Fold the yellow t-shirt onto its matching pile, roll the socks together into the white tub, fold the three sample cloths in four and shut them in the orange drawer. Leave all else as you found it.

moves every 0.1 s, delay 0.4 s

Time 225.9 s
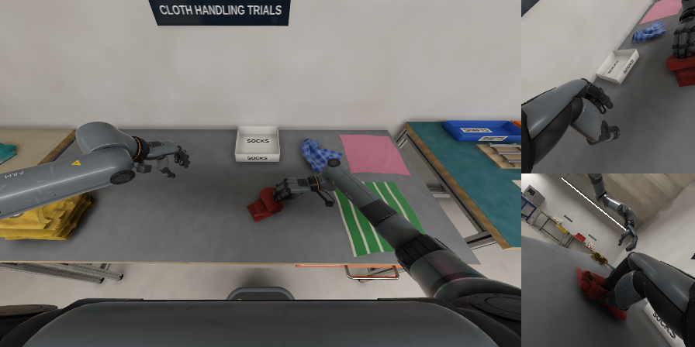C552 R525656338434574492426433491003t515534624i524552625m506555626r487548621e598605270 L438613340500600500455500411036t517479623i526427625m506427625r485427621e379544244 E500552

R495485498503496481500
R493486498503497481500e515481510
R492488498503497482500e511480513
R492489498503496482500e507482514
R491490498504496482500
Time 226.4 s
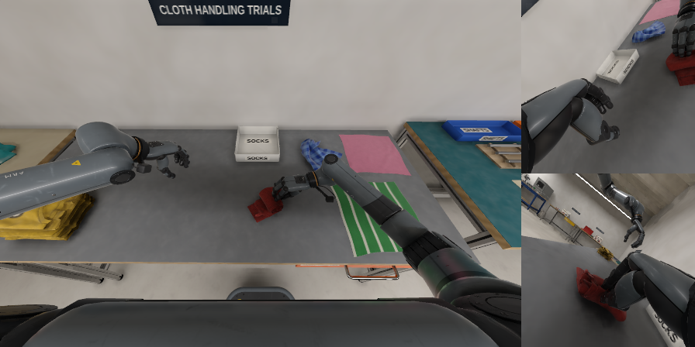C552 R524653338446584492417445488003t515534624i524552625m506554626r487548621e602602270 L438613340500600500455500411036t517479623i526427625m506427625r485427621e379544244 E500552

R490491497504497481500
R488492496504497481500
R487493495504497482500
R487494495505497482500
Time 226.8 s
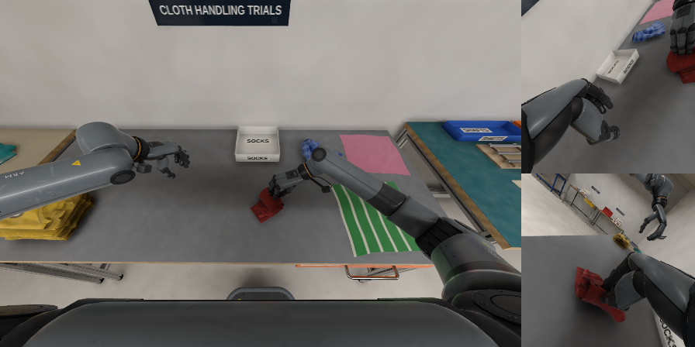C552 R522648337471596494406471481002t515534624i524551625m506554626r487548621e606594275 L438613340500600500455500410036t517479623i526427625m506427625r485427621e379544244 E500552

R487496495505496482500
R487499495505496482500
R486501495505497482500
R486503495505497482500
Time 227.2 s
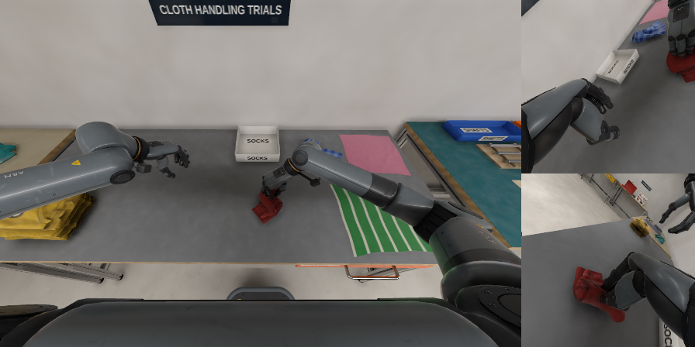C552 R517645335499600499403499476002t515534624i524551625m506554626r487548621e605589283 L438613340500600500455500411036t517479623i526427625m506427625r485427621e379544244 E500552

R486504495505497482500
R487504495506496482500
R487504494506496482500
R487505494507497482500
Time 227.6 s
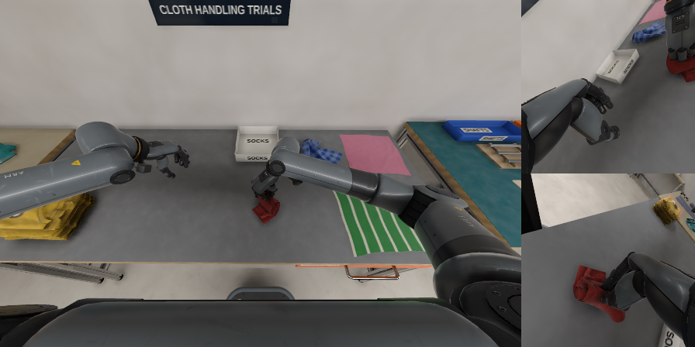C552 R513645334526596507408527473002t515534624i524550625m506554625r487548621e598586291 L438613340500600500455500410036t517479623i526427625m506427625r485427621e379544244 E500552

R487506495507497482500
R488506495506496482500
R488507495506496482500
R488508495507497483500
